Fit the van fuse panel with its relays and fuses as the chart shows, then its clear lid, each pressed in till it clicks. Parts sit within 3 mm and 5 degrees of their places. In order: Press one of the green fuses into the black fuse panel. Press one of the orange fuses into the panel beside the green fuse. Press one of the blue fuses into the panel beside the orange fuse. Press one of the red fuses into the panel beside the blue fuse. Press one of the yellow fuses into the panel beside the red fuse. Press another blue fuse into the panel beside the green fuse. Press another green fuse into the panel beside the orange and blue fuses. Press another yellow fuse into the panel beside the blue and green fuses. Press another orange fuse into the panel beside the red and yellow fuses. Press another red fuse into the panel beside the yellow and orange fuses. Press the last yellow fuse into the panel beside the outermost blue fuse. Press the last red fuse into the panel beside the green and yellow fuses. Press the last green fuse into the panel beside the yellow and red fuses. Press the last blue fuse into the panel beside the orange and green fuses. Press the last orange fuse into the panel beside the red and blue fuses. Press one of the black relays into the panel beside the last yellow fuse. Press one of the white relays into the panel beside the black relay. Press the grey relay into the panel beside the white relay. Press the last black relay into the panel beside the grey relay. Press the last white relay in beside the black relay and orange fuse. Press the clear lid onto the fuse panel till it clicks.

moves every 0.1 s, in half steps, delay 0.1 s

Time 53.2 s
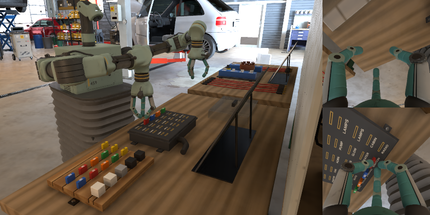C520 R480592486500600500413500549013t500484645i511509645m490509644e425535438 L548572582500600500452500412071t500543646i537478646m463478646e526534645

R401498389t500497502i505501501
R401504386m497500501
R401506389t500499501
R406510394t500499500
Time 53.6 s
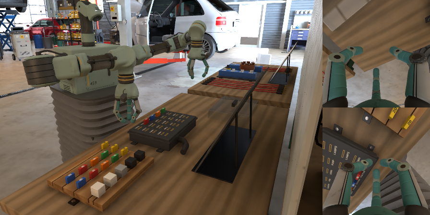C520 R466592469500600500412500548022t500481647i516510646m484510646e404535429 L548572582500600500452500412071t500543646i537478646m463478646e526534645

R411514402
R424522418
R441528435
R461532457
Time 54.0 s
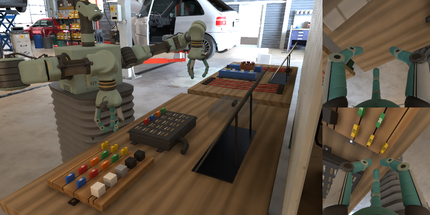C520 R453595455500600500412500548023t500480647i517510646m484510646e387537425 L548572582500600500452500412071t500543646i537478646m463478646e526534645

R476530476
R487522490
R494510497
hold
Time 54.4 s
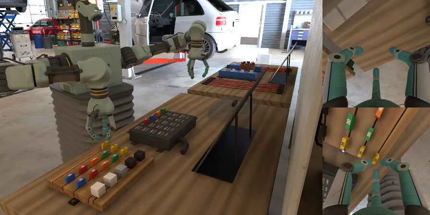C520 R449599450500600500412500548023t500480647i517510646m484510646e383539425 L548572582500600500452500412071t500543646i537478646m463478646e526534645

hold
hold
R497512500
R497526500
R497534500
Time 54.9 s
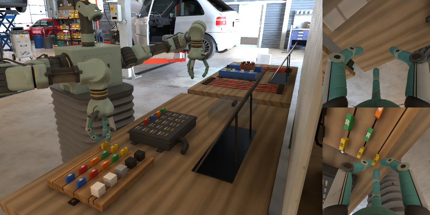C520 R449600450500600500412500548023t500480647i517510646m484510646e383540425 L548572582500600500452500412071t500543646i537478646m463478646e526534645

R497536500t500504500i497498500m503498500
R497526500t500505500
R497518500t500505500i496497500m503498500
R497510500t500505500i496497500m503498500
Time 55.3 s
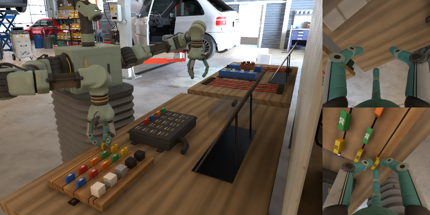C520 R449605450500600500412500548017t500484647i514509646m486508646e384543424 L548572582500600500452500412071t500543646i537478646m463478646e526534645

Rt500503500m503498500
Rt500501500i500499500m500499500
Rt500516491i482489488m518489488
Rt500530479i466480469m533480470
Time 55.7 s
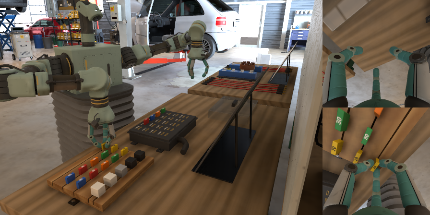C520 R449606450500600500412500548013t500485647i512508647m488507646e384543424 L548572582500600500452500412071t500543646i537478646m463478646e526534645

Rt500538468i461476455m539476456
Rt500536470i466476458m535477459
R497494500i466476459
R497484500t500535472
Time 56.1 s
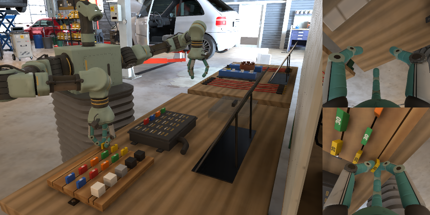C520 R449607450500600500412500548003t500489645i504507643m494507643e384543424 L548572582500600500452500412071t500543646i537478646m463478646e526534645

R499470501
R499446501
R503424506
R521412524
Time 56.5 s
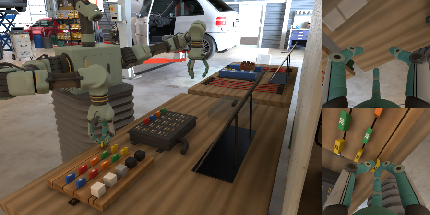C520 R449602450500600500412500548003t500489645i504507643m494507643e384540425 L548572582500600500452500412071t500543646i537478646m463478646e526534645

R542410548
R566430572
R582452588
R590474597
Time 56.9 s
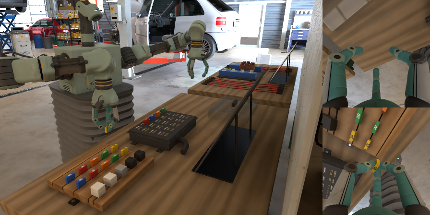C520 R456590457500600499412500548003t500489645i504507643m494507643e395533427 L548572582500600500452500412071t500543646i537478646m463478646e526534645

R593486599
R589496595
R582504588501500499500
R563522570
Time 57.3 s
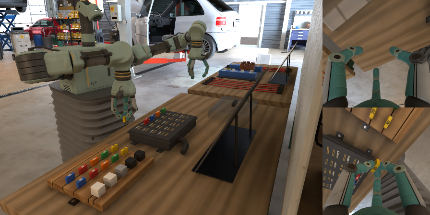C520 R471588472499600499412500548003t500489645i504507643m494507643e414531434 L548572582500600500452500412071t500543646i537478646m463478646e526534645

R546536550
R525540528
R511534514
R501522504
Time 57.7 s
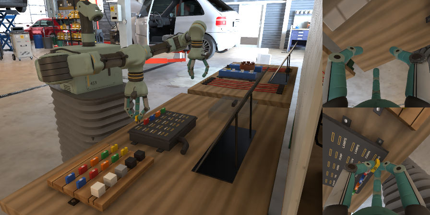C520 R478593479500600500412500548003t500489645i504507643m494507643e422535437 L548572582500600500452500412071t500543646i537478646m463478646e526534645

hold
hold
hold
hold
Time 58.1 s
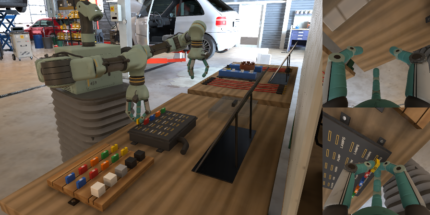C520 R479595480500600500412500548003t500489645i504507643m494507643e423536437 L548572582500600500452500412071t500543646i537478646m463478646e526534645

R497498500
R497500500500498500500
R497504500500496500500
R497508500
R497510500500496500500
R497512500
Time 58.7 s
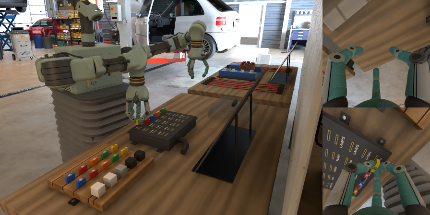C520 R479596480500600500412500547003t500489645i504507643m494507643e423537437 L548572582500600500452500412071t500543646i537478646m463478646e526534645

R497512500
R497514500
R497514500
R497514500
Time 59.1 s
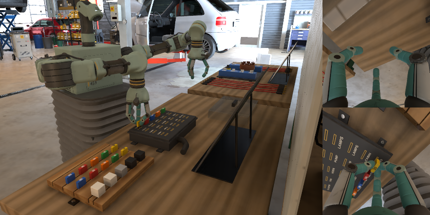C520 R479598480500600500411500546003t500489645i504507643m494507643e423538437 L548572582500600500452500412071t500543646i537478646m463478646e526534645

R497516500
R497518500
R497520500
R496522499
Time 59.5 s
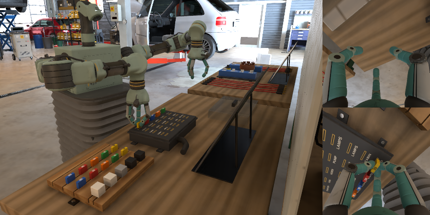C520 R479599480500600500411500546003t500489645i504507643m495507643e423539437 L548572582500600500452500412071t500543646i537478646m463478646e526534645

R496524499
R496522499
hold
hold
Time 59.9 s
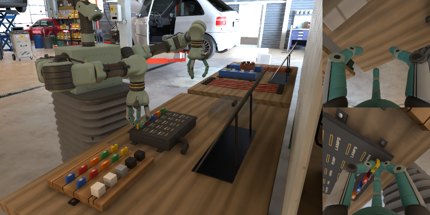C520 R479601480501600500411501546003t500489644i504507643m494507643e423540437 L548572582500600500452500412071t500543646i537478646m463478646e526534645

R497508500t500528481i472480472m529480472
R497500500t500510495i489492493m511492493
R497498500t500499500i501500500m499500500
Rt500498500i502501500m498501500
R497498500t500497500i502501500m498501500
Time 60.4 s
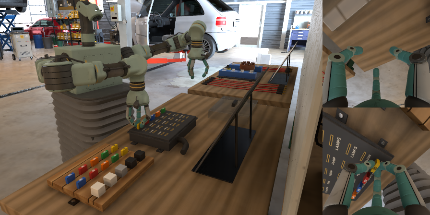C520 R479600480500600500411500546007t500487645i506509644m493508643e423540437 L548572582500600500452500412071t500543646i537478646m463478646e526534645

R497494500m498501500
R497482500i501500500m499500500
R494468497
R487452484t500501500
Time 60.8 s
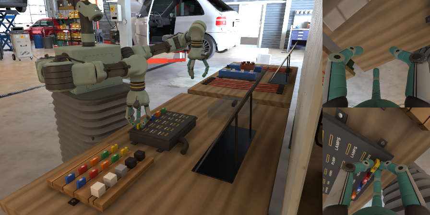C520 R479599480500600500411500546011t500485645i507510644m491509644e423539437 L548572582500600500452500412071t500543646i537478646m463478646e526534645

R479442465t500500499
R461450432t500499500i504501501m497500501
R445466402500502500500t500497501i507501502m495501502
R431484380t500496501i507501502m494501502
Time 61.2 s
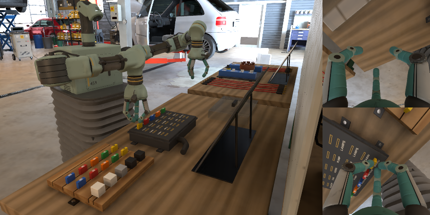C520 R476592474500600500411500546013t500484645i509510644m490509644e415534433 L548572582500600500452500412071t500543646i537478646m463478646e526534645

R426496371t500497501i506500502m495501502
R424502367t500498501m496500501
R424502367
R424504367m498500501
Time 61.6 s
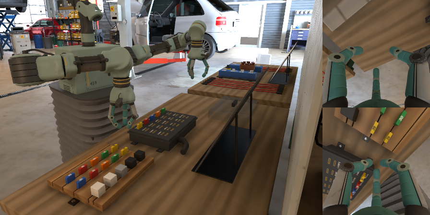C520 R465591454500600500412500547022t500481646i516510646m484510646e397533428 L548572582500600500452500412071t500543646i537478646m463478646e526534645

R424504367499502499500i501500500
R424504367
R423502365
R423504365
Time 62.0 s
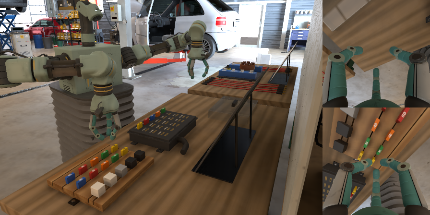C520 R453592434500600500412500547024t500480647i517510646m482510647e381534425 L548572582500600500452500412071t500543646i537478646m463478646e526535645

R424504367
R428506374
R434510385
R444518404
